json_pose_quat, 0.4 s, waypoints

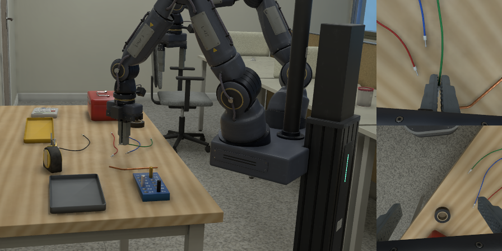R 445 24 1053, 0 0 -100, 0 100 0, 110. L 365 364 860, -1 0 -100, -100 0 1, 4. Camera -678 1530 1309, 55 -80 -24, -82 -58 5
{"right": {"position": [0.445, 0.024, 1.053], "rotation": [0.001, 0.000, -1.000, 0.001], "gripper": 0.110}, "left": {"position": [0.365, 0.364, 0.860], "rotation": [0.002, 0.708, -0.707, -0.003], "gripper": 0.004}}

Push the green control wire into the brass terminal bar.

{"right": {"rotation": [0.001, 0.000, -1.000, 0.000]}, "left": {"position": [0.497, 0.392, 0.934], "rotation": [0.002, 0.557, -0.831, -0.002], "gripper": 0.000}}
